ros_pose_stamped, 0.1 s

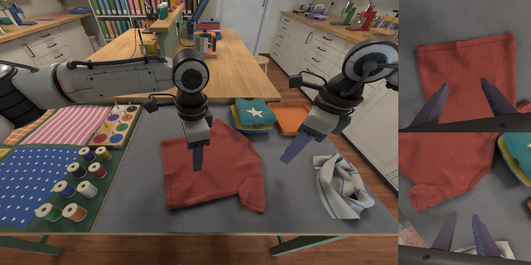R 403 -259 907, -2 9 -100, 73 -68 -8, 34. L 413 15 886, 0 0 -100, 97 26 0, 72. Base. Head 0 46. Camera 151 0 1257, 70 0 -72, 0 -100 0
right_pose: {position: {x: 0.4034, y: -0.2592, z: 0.9075}, orientation: {x: -0.916, y: -0.398, z: -0.009, w: 0.046}}
right_gripper: {position: 0.0337}
left_pose: {position: {x: 0.4133, y: 0.0151, z: 0.8862}, orientation: {x: -0.607, y: -0.794, z: 0.002, w: 0.001}}
left_gripper: {position: 0.0720}
base: {forward: 0.0000, left: 0.0000, turn_left: 0.000}
head: {pan: -0.001, tilt: 0.798}

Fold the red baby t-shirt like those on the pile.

right_pose: {position: {x: 0.3943, y: -0.2566, z: 0.9132}, orientation: {x: -0.888, y: -0.458, z: -0.009, w: 0.041}}
right_gripper: {position: 0.0347}
left_pose: {position: {x: 0.4081, y: 0.0223, z: 0.8910}, orientation: {x: -0.608, y: -0.794, z: 0.002, w: 0.001}}
left_gripper: {position: 0.0695}
head: {pan: -0.001, tilt: 0.800}
